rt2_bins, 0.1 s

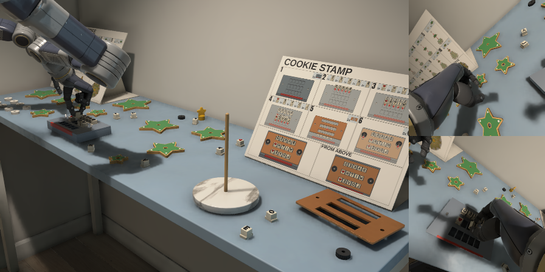R 392 98 70, -7 10 -99, 100 1 -7, 3, tips 16 34 124, 16 59 125, 6 45 63, -10 42 56, -22 41 51. L 468 319 88, 2 3 -100, -100 -1 -2, 14, tips 15 -27 125, 15 -67 125, 7 -43 74, -10 -40 66, -21 -39 60. Base. Camera -246 -1144 473, 65 67 -34, 72 -70 0

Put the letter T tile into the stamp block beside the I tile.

0 128 128 124 127 128 127 254 128 128 128 128 128 128 128 128 128 128 128 128 128 128 128 128 128 128 128 128 128 200 128 128 128 128 128 128 128 128 128 128 128 128 128 128 128 128 128 128
